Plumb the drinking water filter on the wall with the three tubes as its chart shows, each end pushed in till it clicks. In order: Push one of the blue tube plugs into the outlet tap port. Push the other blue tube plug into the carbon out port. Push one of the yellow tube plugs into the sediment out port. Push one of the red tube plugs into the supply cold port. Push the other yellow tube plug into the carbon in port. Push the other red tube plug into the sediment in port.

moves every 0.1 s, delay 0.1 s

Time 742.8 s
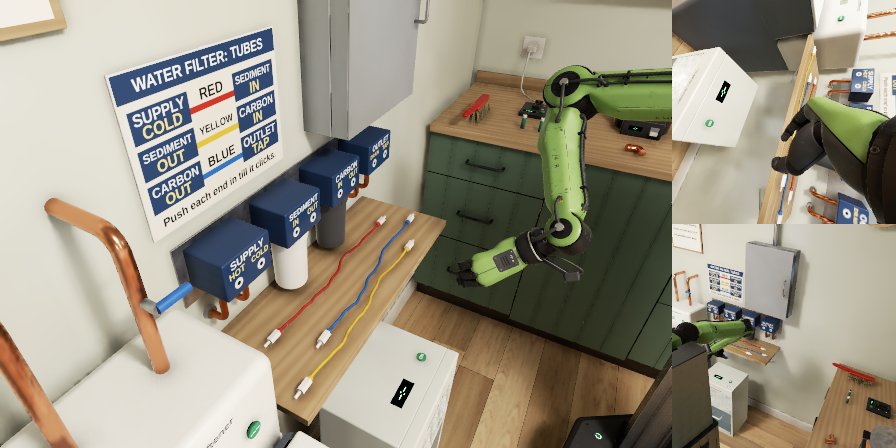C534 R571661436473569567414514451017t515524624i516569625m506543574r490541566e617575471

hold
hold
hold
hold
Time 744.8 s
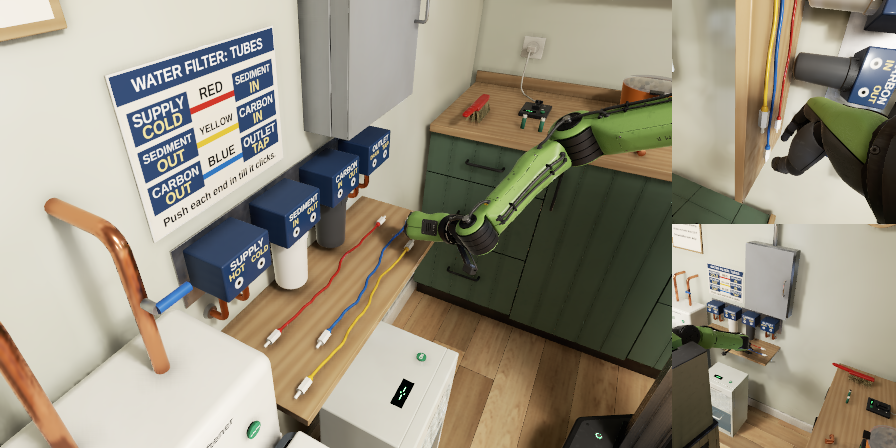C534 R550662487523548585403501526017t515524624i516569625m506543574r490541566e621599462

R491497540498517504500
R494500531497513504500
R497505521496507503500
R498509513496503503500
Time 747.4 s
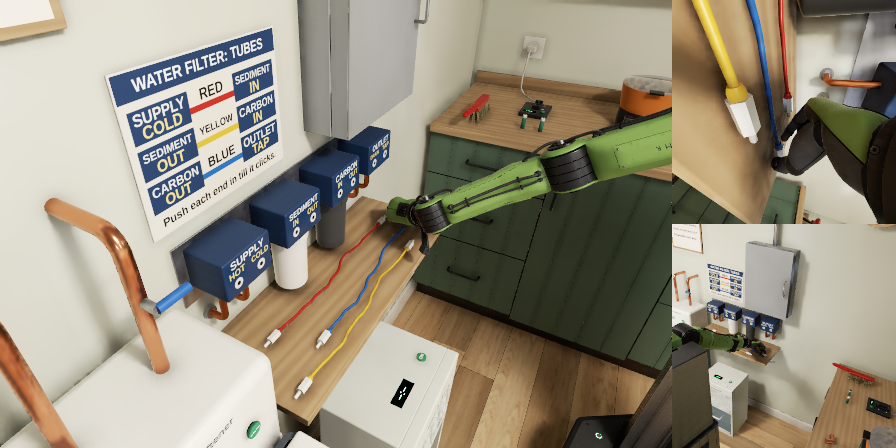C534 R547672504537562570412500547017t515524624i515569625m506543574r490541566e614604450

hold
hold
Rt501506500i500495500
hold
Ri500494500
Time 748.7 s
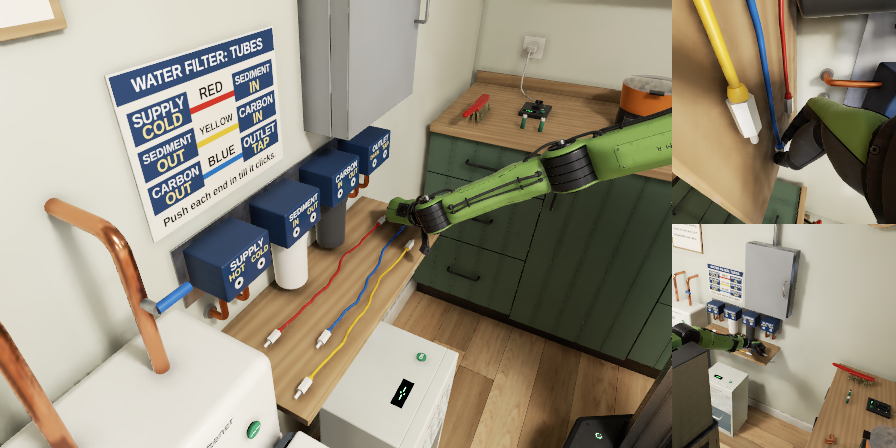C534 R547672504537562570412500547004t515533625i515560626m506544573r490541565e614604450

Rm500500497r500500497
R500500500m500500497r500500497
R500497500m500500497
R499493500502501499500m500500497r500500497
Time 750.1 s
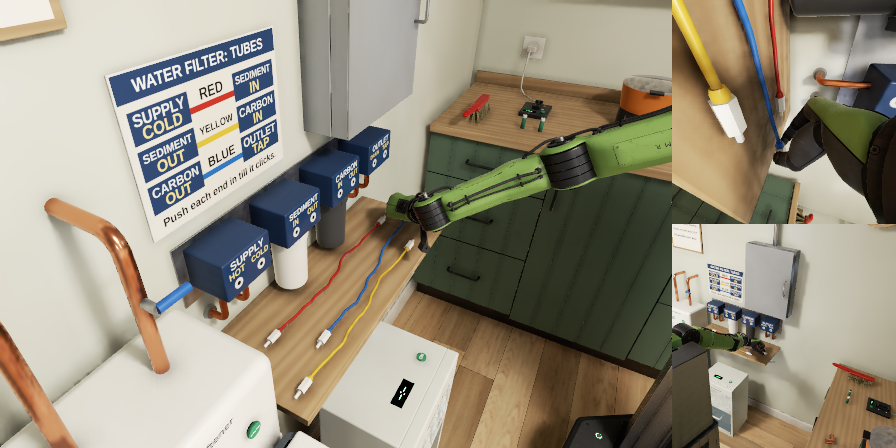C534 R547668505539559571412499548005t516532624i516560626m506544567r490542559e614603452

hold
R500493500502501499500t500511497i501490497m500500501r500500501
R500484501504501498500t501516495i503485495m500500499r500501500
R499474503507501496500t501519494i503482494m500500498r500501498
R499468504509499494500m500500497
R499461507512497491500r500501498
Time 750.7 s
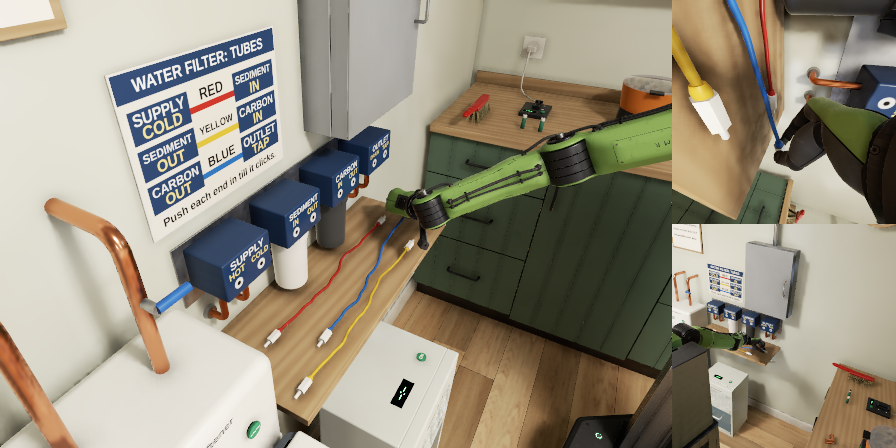C534 R547661505541552575413499549002t515534624i516559626m507544566r490542558e614600454

R501458510515495487500i503483493m500501498r500501498
R501455513516493485500
R501455514517493484500
R501457515517493483500
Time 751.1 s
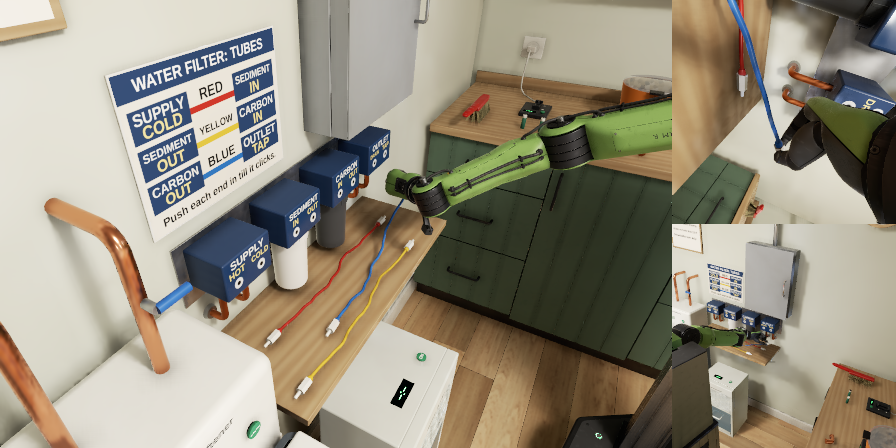C534 R547643510542527587409505542002t515534624i516558626m507545563r490543556e614592461

R501460515517494483500
R501465514517494482500
R501470513516494482500
R501477511514495480500
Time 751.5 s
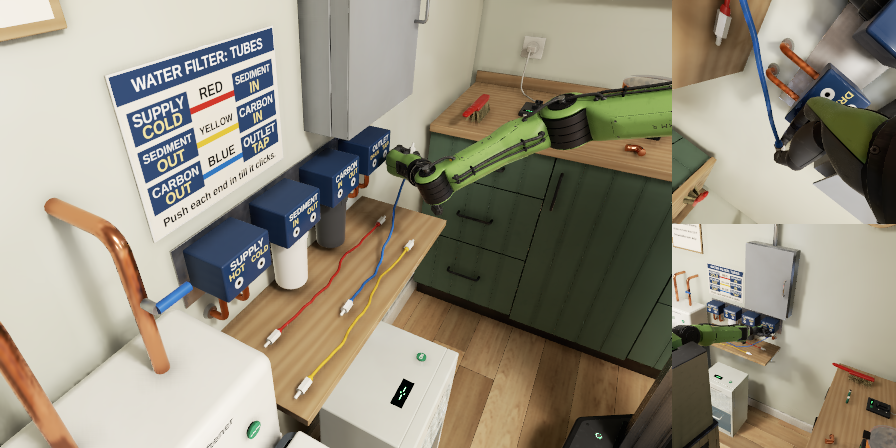C534 R547625517535492593409520536002t515534624i516558626m507545563r490543556e614584465

R501482509513496479500
R501488505511496478500
R501493502509497478500
R502499499507499477500
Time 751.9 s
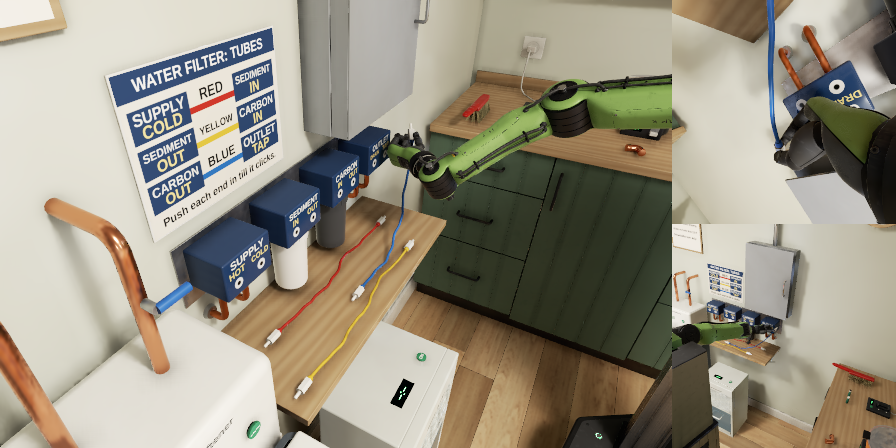C534 R546618520524470592415539535002t515534624i516558626m507545563r490543556e615580467

R502502496506500476500
R503506493504501476500
R503507491504502476500
R503508490503502476500
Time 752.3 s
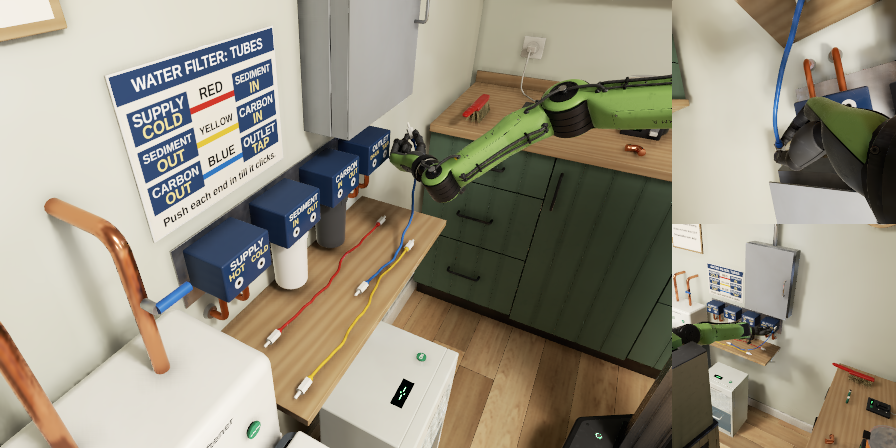C534 R547619518512456589432562539002t515534624i516558626m507545563r490543556e615583467

R503508489502502475500
R503509488502503475500
R502509487501503475500
R501510487500502475500
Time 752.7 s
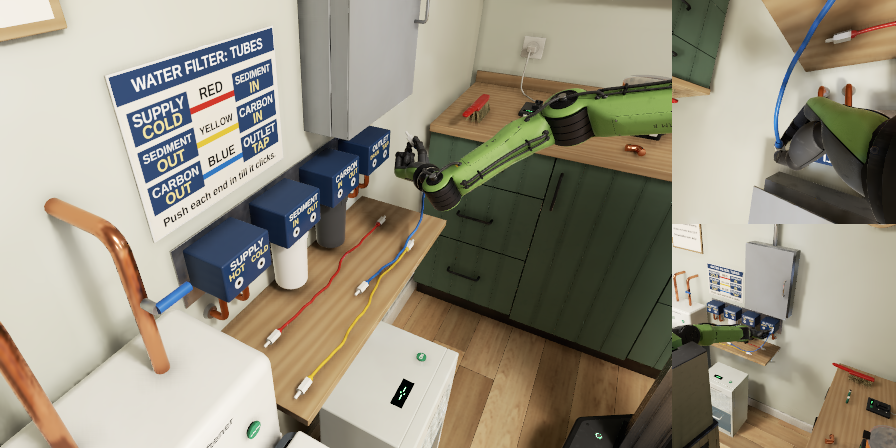C534 R547623513498451587459580544002t515534624i516558626m507545563r490543556e616587465

R500510488500502475500
R500509490500501475500
R499508491500501475500
R498507493499501476500
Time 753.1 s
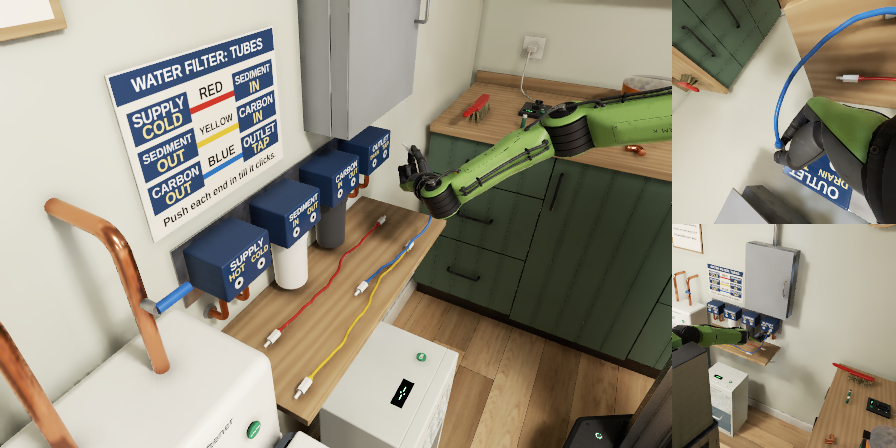C534 R547627509483455587490589544002t515534624i516558626m507545563r490543556e616592462

R497506495499501477500
R495504498498500480500
R492504500497499484500
R489502503496499490500
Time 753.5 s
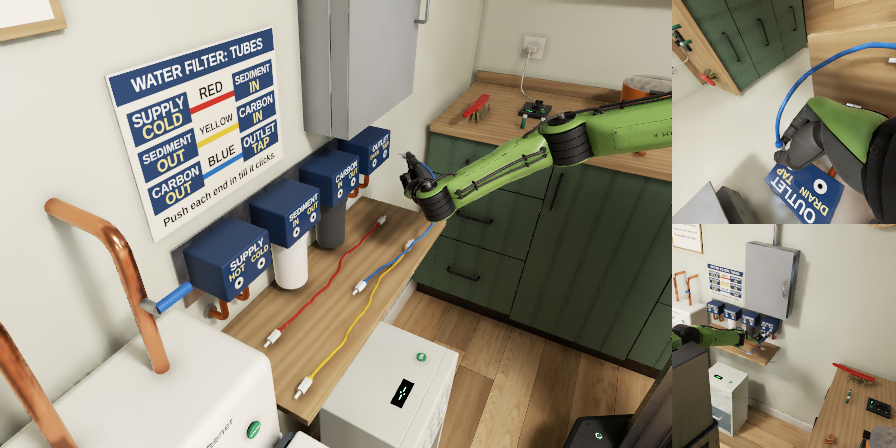C534 R544630507470464588518589543002t515534624i516558626m507545563r490543556e614595459

R488501505495499495500
R491500504
hold
hold
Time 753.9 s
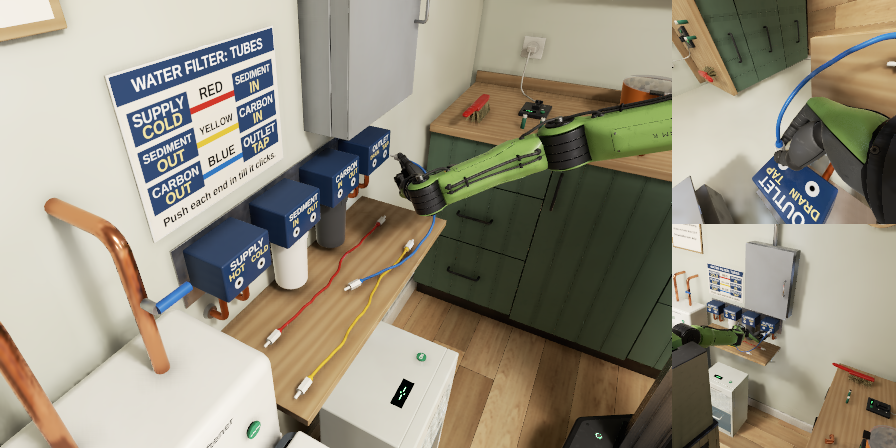C534 R540630509467470590524589538002t515534624i516558626m507545563r490543556e612595456

hold
hold
hold
hold
hold
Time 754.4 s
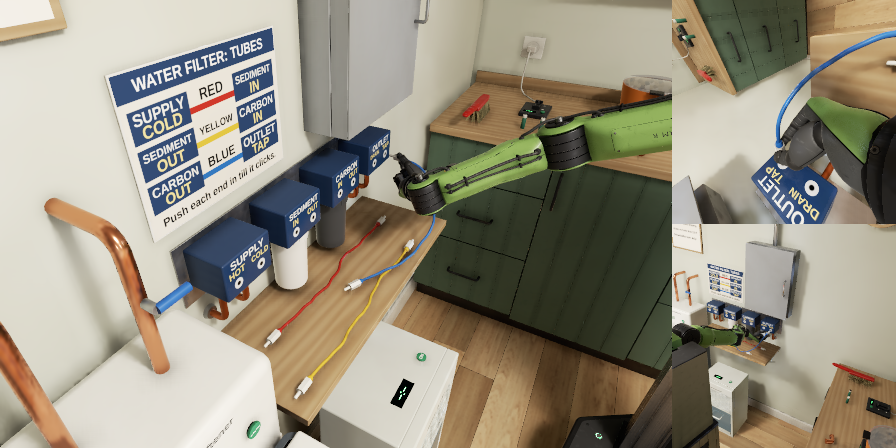C534 R540630509467470590524589538002t515534624i516558626m507545563r490543556e612595456

hold
hold
hold
hold
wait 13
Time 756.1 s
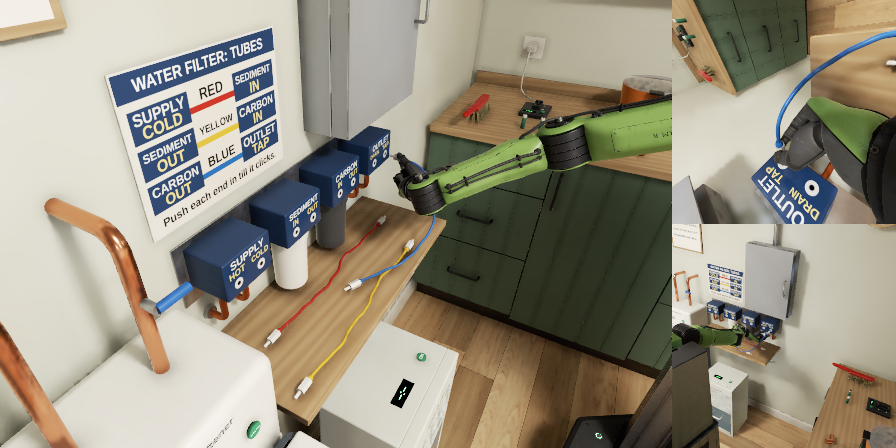C534 R540630509467470590524589538002t516534624i516558626m507545563r490543556e612595456

hold
hold
hold
hold
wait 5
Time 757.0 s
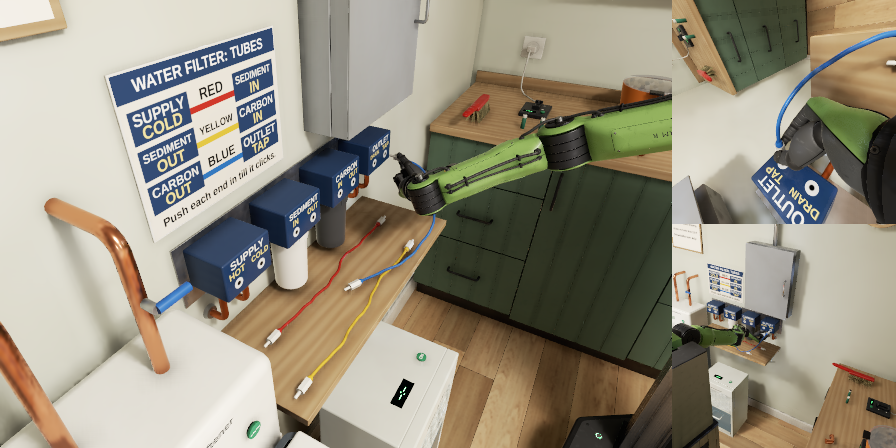C534 R540630509467470590524589538002t516534624i516558626m507545563r490543556e612595456

hold
hold
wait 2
R499499501501498497500
R499499502502497495500
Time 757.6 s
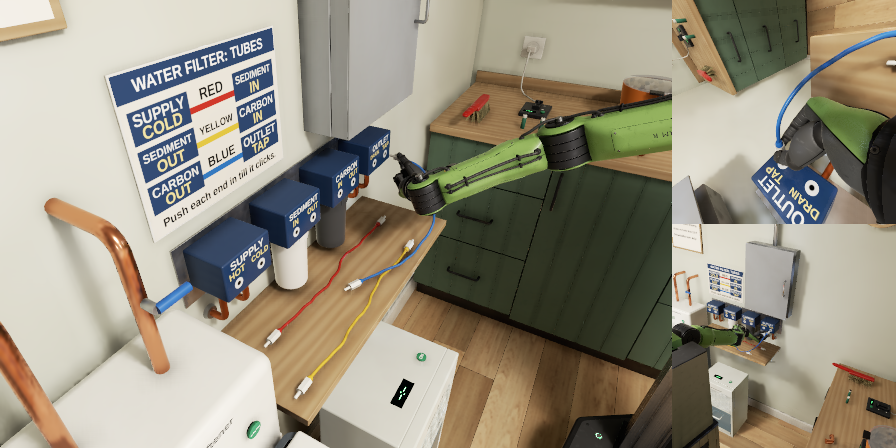C534 R540630509467470590524589538002t516534624i516558626m507545563r490543556e612595457

R499499503502496495500
R499499503502496495500
hold
hold
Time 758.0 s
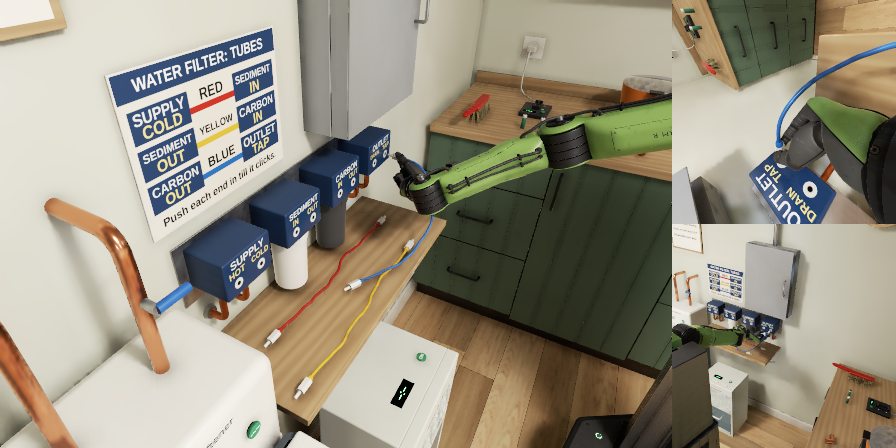C534 R539630510460470587528586543002t516534624i516558626m507545563r490543556e613594458

hold
hold
hold
hold
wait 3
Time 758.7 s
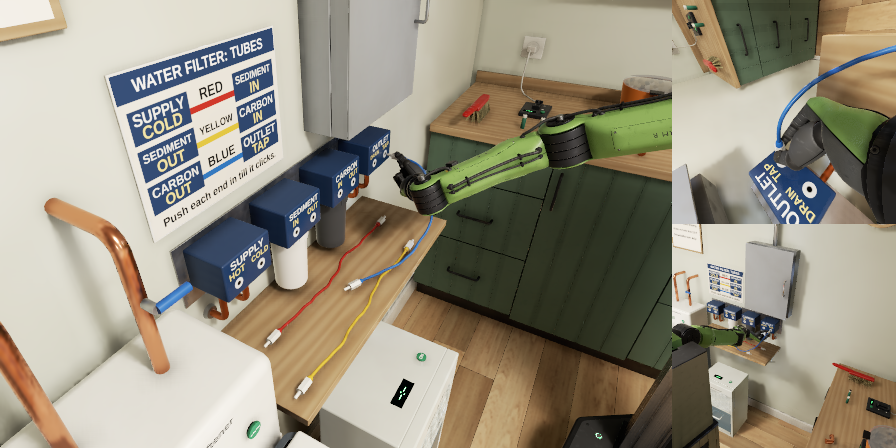C534 R539630510460470587528586543002t516534624i516558626m507545563r490543556e613594458

hold
hold
hold
Ri503484495m500500499
hold
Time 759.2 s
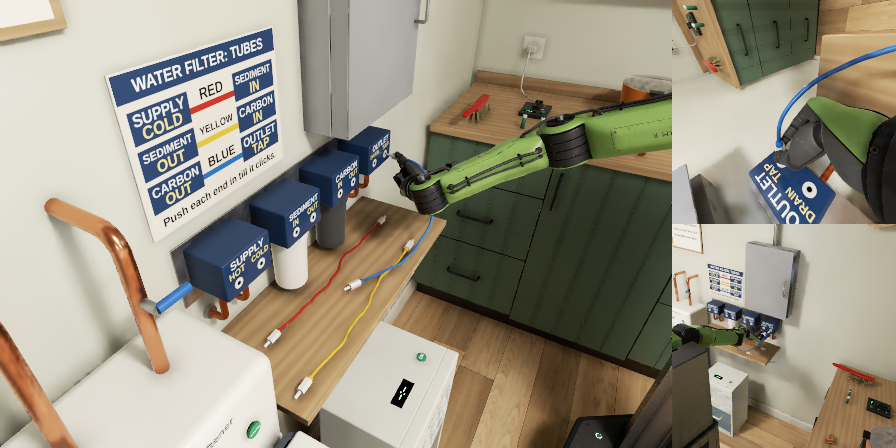C534 R539630510460470587528586543002t516534624i516558626m507545563r490543556e613594458

hold
hold
Ri502482493
hold
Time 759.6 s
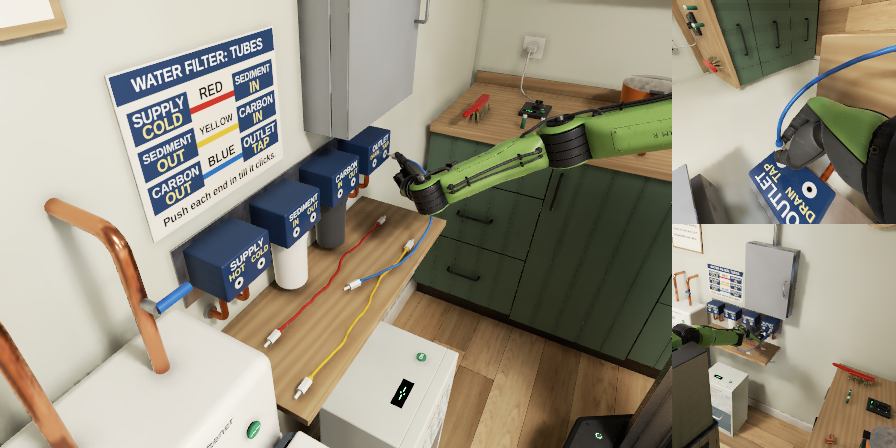C534 R539630510460470587528586543002t516535624i517559626m507545563r490543556e613594458

hold
hold
hold
hold
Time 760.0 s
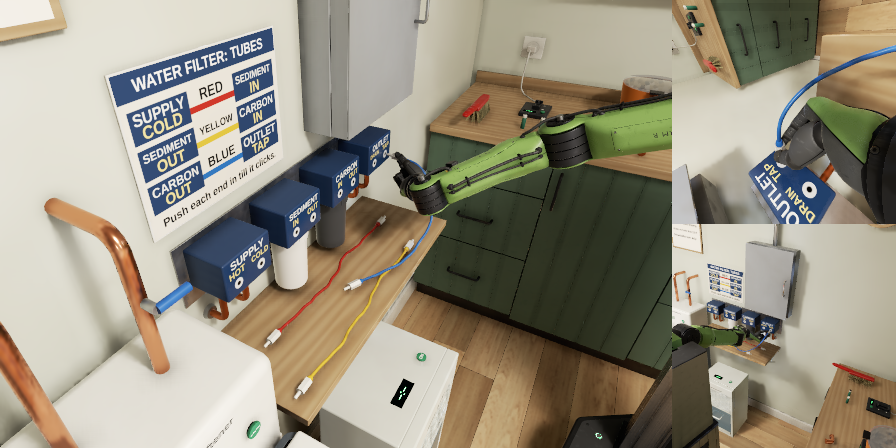C534 R539630510460470587528586543002t516535624i516559626m507545562r490543556e613594458

hold
hold
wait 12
R499499500499501498500
R498498500499502497500t500518493i503481492
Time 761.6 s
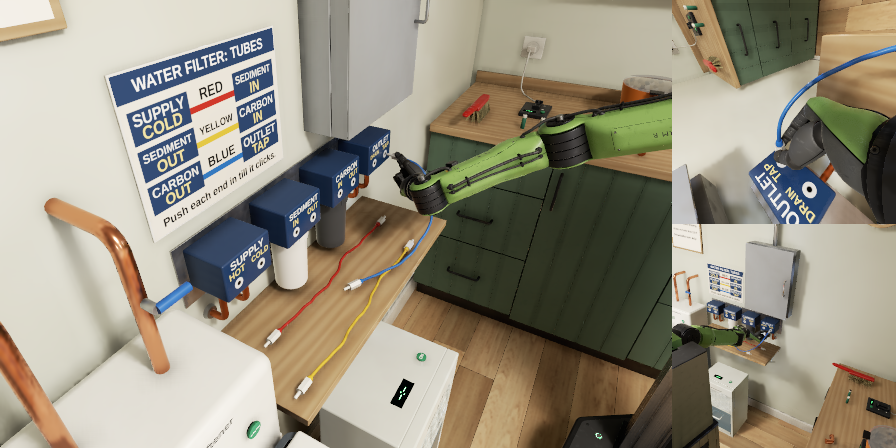C534 R539630510460470587528586543002t516535624i516559626m507545562r490543556e613594457

R498498499498503497500
R499498499498503497500
R499499500
R498499501499500500500
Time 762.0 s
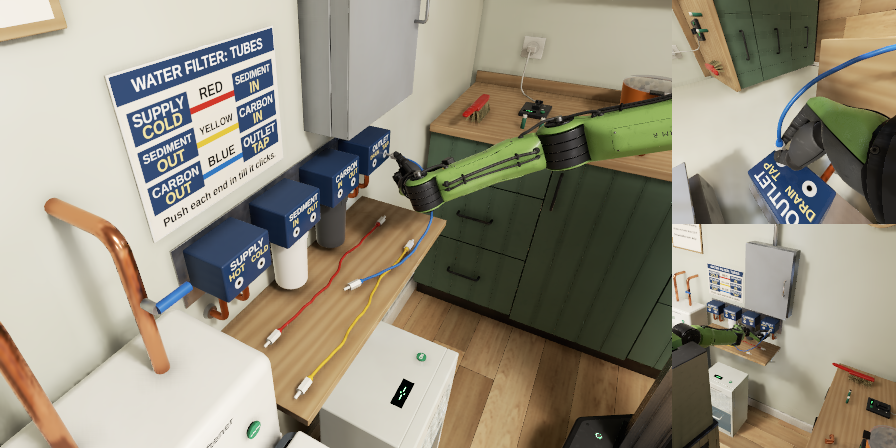C534 R538630510462474589534586539002t515535624i516559626m507545562r490543556e611594455

R496499502498500501500
R495499503498500501500
R495499503498500502500
R495500502498500502500
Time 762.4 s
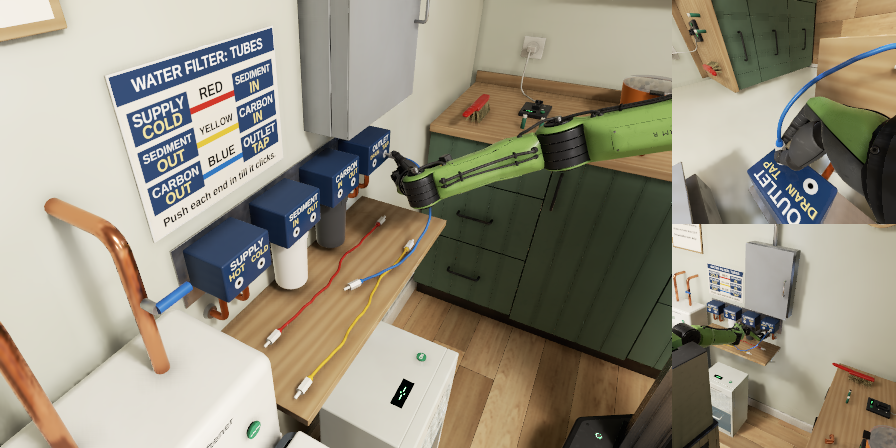C534 R537630511462476589533587537002t515535624i516559626m507545562r490543556e610594454

R495500502497500501500
R495500503497500501500t501522491i504477490
R494499504t501525489i505473488
R494499504498499502500t502529487i505470485
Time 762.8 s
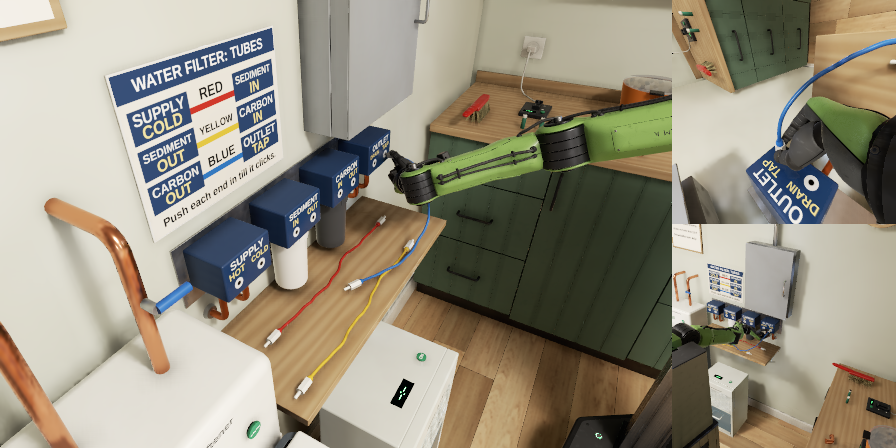C534 R536629511463479590531589534001t516535624i518559626m507545562r490543556e609594453

R494499505497499502500t502532485i503466482
R492499505497499502500t503534482i506463479
R491499506496499501500t503536481i507461477
R490499507496499501500
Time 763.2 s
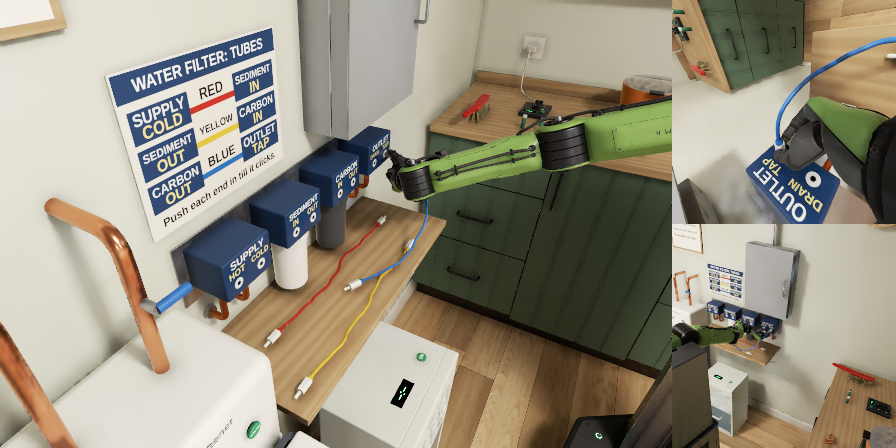C534 R534629512463481591528591531000t516537623i517559626m507545562r490543556e607593451

R490498507497499502500
R490498507497499502500
R489499508497499502500
hold
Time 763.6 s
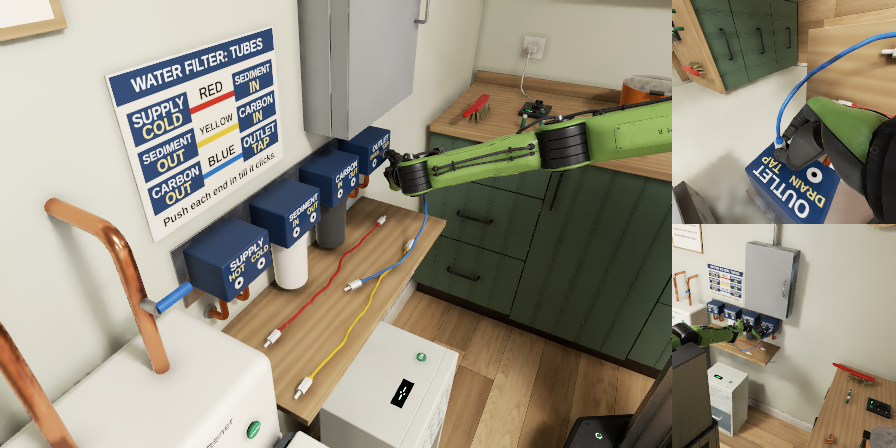C534 R533629513464484592527593527000t518538623i516561626m507545562r490543556e606592449

R493500505501498500500t503533482
R498501503504498498500
R502502500505499497500
R505502498505499496500
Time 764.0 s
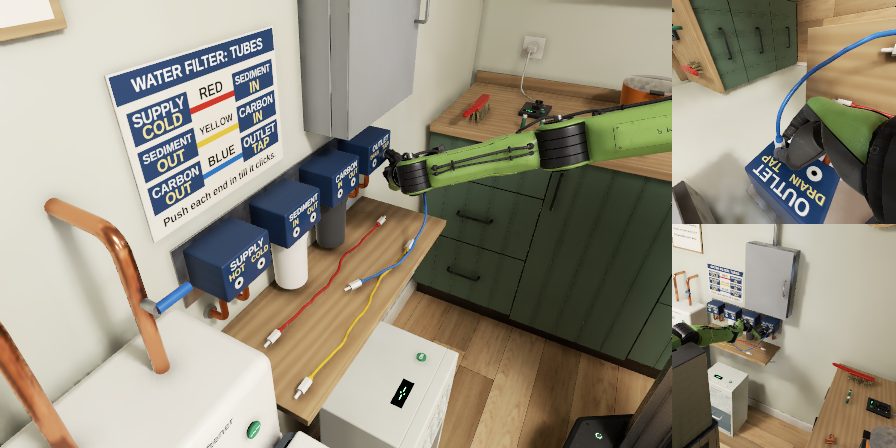C534 R533629513463482591528591529000t518538623i516560626m507545562r490543556e607593451

R505501498504500497500
R505500498502500499500
R504500498
hold
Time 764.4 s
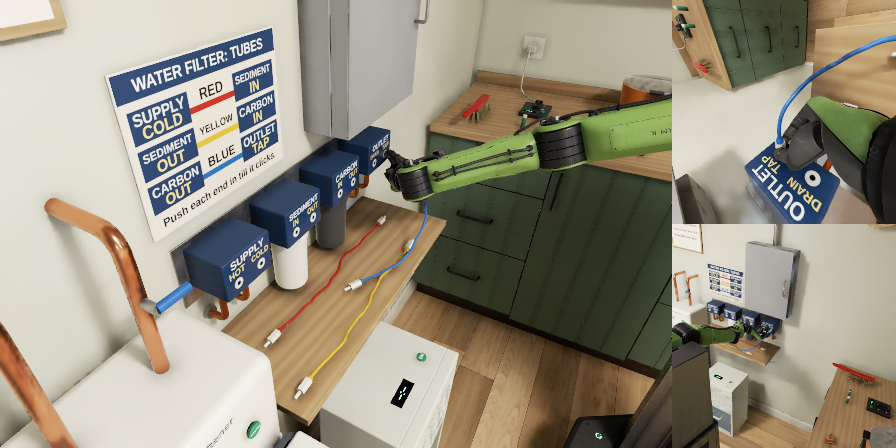C534 R534629513462479590530589533000t517538623i515560626m507545562r490543556e608593453

hold
R502498499500500500500
hold
hold
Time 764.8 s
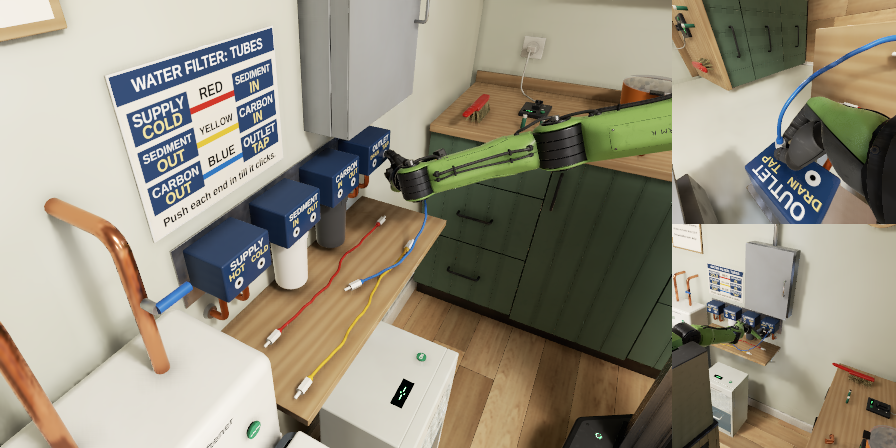C534 R534629513462479590530589533000t517538623i515560626m507545562r490543556e608593453

R502499499
R501499499
hold
hold
hold
R501499499500500500500
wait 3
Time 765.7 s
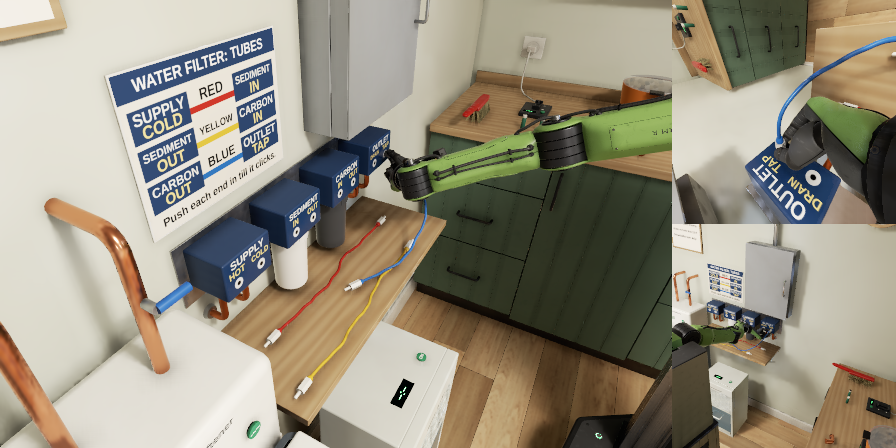C534 R534629513462480590530589533000t517537623i515560626m507545562r490543556e608593452

hold
Rt502520492i505476490
R503500498t500502499i500498499
R504501497501501500500t500499500i500501500
Rt500498500i500502500
Rt501498500i500503500
Rt500494500i499506499m500500502r500499502
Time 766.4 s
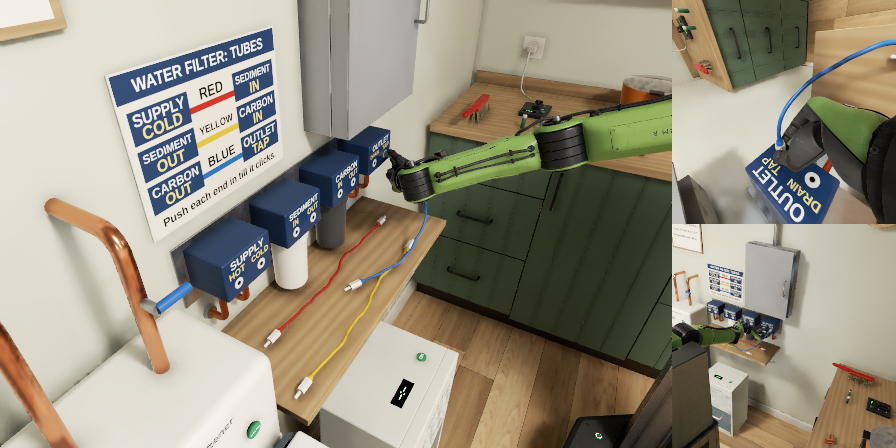C534 R535629512462479590530589533005t517534623i515563626m507545562r490543556e609593453

Rt499490500i500508499m500499505r500498505
Rt499491501i500505500m500497506r500497507
Rt499495501i500502500m500500505r500498506
Rt499498501m500500506r500499505
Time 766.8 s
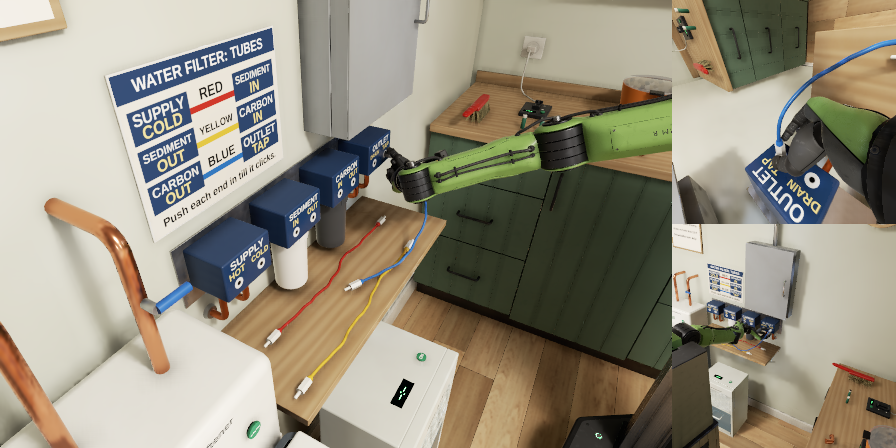C534 R535629512462479590530589533017t516524624i515570626m507543569r490540563e609594453

Rm500500503
Rm500500502
R499500499m499500502
hold
R499502494499499500500m500500502
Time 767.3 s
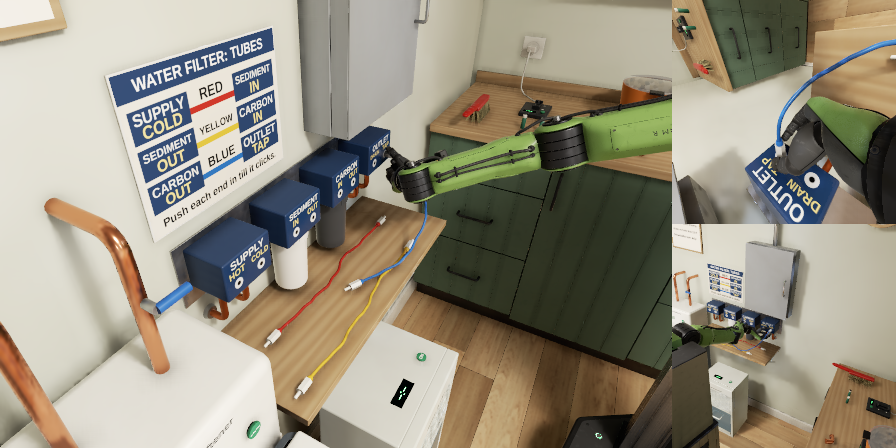C534 R535629512462479590530589533018t515524625i515570625m506543573r490540566e609593453

R497505485498499500500
R496500478
R496486477500501500500
R498467481503504500500
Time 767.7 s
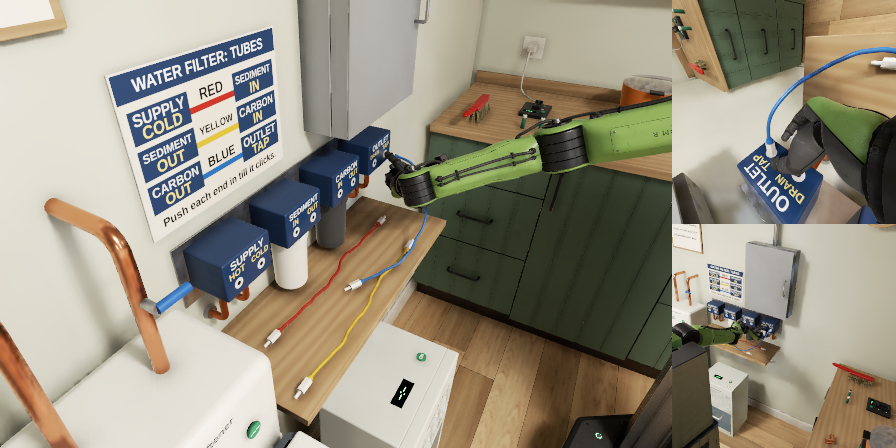C534 R533629504462481590530590532018t515524625i515570625m507543574r490540566e608594452

R501448488506508500500
R503448484505508504500
R502467467501506515500
R500489449496502524500
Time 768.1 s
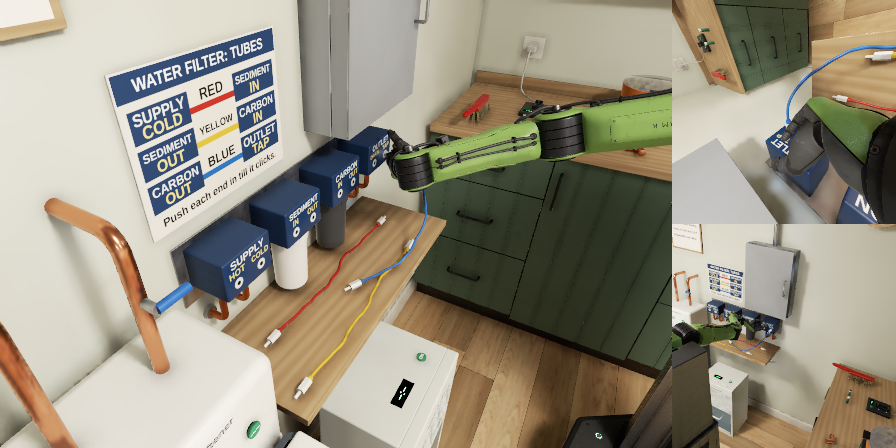C534 R534611496472474592526591533018t515524625i515570625m507543574r490540566e606588453

R498504441492497528500
R497512440489494528500
R498516440487492527500
R499516440485490526500
